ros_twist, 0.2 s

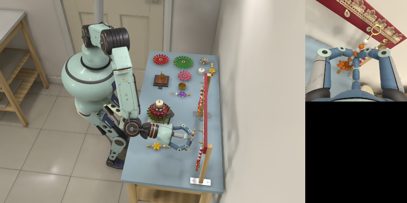R 533 -469 194, 98 6 -20, 6 -100 2, 9, tips 0 -17 133, 9 5 132, -10 5 131. Base. Camera 507 -1154 1145, -14 67 -73, 98 19 -1

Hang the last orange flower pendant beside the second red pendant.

twist: {linear: {x: 0.056, y: 0.004, z: -0.021}, angular: {x: 0.00, y: 0.00, z: 0.00}}
gripper: {position: 0.000}
thumb: {thumb_x: 0.000, thumb_y: 0.000, thumb_z: 0.000}
index: {index_x: 0.000, index_y: 0.000, index_z: 0.000}
middle: {middle_x: 0.000, middle_y: 0.000, middle_z: 0.000}
cmd_vel: {linear: {x: 0.000, y: 0.000}, angular: {z: 0.00}}
